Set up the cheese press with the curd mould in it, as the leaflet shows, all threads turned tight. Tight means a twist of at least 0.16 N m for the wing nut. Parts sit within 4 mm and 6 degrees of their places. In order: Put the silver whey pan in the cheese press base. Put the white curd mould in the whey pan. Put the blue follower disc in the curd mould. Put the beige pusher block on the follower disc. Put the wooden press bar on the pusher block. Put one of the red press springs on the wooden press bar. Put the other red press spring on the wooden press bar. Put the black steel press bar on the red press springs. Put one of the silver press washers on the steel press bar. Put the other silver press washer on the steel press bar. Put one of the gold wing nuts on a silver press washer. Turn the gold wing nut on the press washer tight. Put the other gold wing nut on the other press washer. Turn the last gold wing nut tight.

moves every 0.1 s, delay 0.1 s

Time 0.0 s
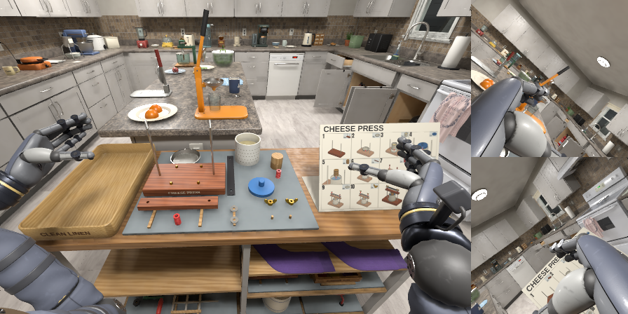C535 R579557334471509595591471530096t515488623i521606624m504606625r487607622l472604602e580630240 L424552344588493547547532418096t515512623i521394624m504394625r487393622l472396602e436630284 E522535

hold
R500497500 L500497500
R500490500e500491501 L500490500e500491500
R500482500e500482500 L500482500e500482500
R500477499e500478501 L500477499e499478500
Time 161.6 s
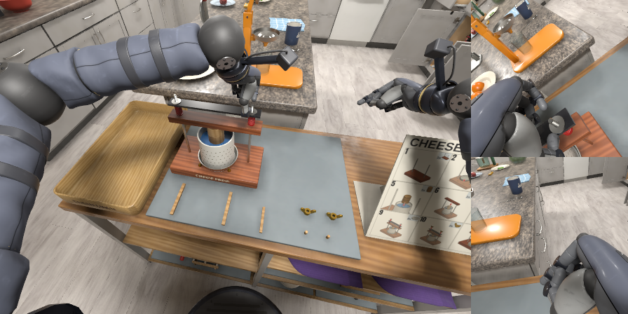C551 R591581363442572538555500583000t521544580i517547624m506543575r490540566l478539560e626594261 L516580356508600498471501404022t516479607i517428608m506457574r490460566l478461560e426544315 E502551

hold
Lt500501501i500499502m500500501
Lt501505508i500492510m499499511
Lt501516516i501480516m498486535
Lt502526515i504474513m499463546
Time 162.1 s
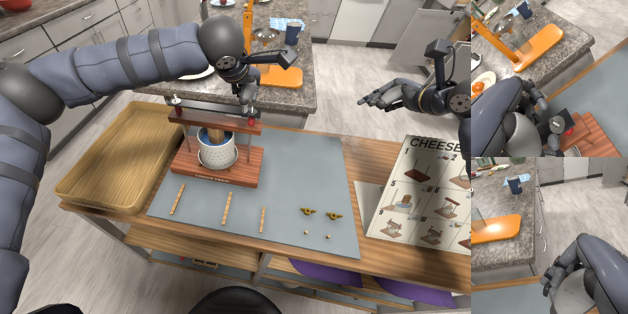C551 R591581363442572538555500583000t521544580i517547624m506543575r490540566l478539560e626594261 L515580356508600498471501404024t517480609i517425612m506457577r490460566l478461560e425544315 E502551

Lt499528508i505479506m501442538
Lt499517502i506490501m502456517
Lt498507499i504495499m501473502
Lt498502499i502497499m500488499
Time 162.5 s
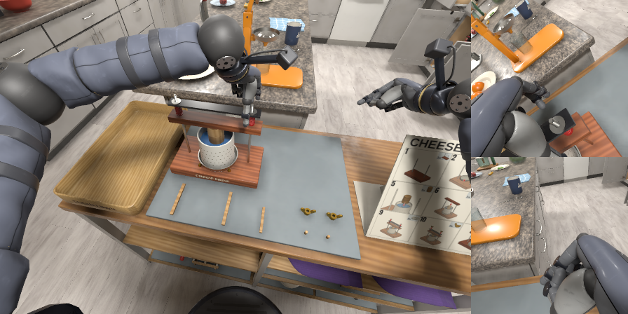C551 R591581363442572538555500583000t521544580i517547624m506543575r490540566l478539560e626594261 L515580356508600498471501404094t517510624i522397625m506405626r490460566l478461560e425544315 E502551

hold
hold
Lt500501500
hold
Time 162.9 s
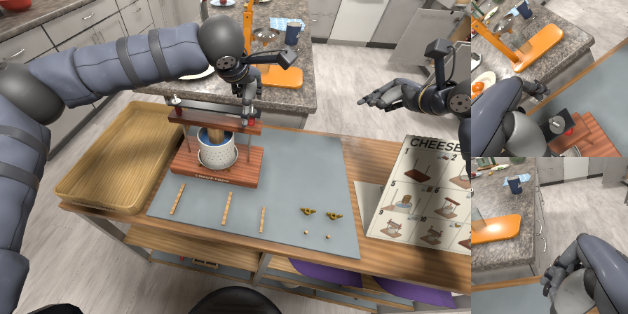C551 R591581363442572538555500583000t521544580i517547624m506543575r490540566l478539560e626594261 L515580356508600498471501404096t515512623i524394624m506394625r490460566l478461560e425544315 E502551

hold
hold
L510497497t500495501i500509501m500505500e508495502
L522494493500499501500t500488501i500517501m500512500e521492505
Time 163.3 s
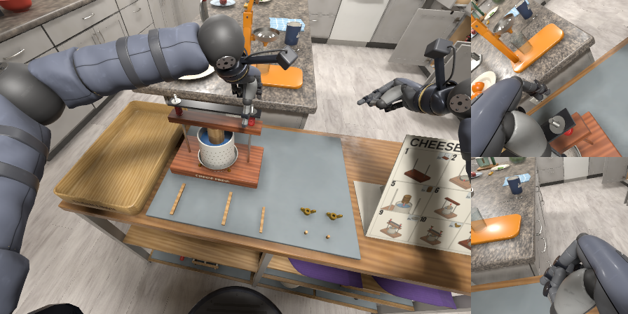C551 R591581363442572538555500583000t521544580i517547624m506543575r490540566l478539560e626594261 L516579356508600498471501404096t515512623i524395624m506394625r490460566l478461560e426544315 E502551

L532496487t500488501i500515501m500512500e529490506
L538502481500499501500t500487500i500513500m500512500e534494506
L535514476500498502500t500487500i500513500m500512500
L529525472501498502500t500487500i500512500m500512500
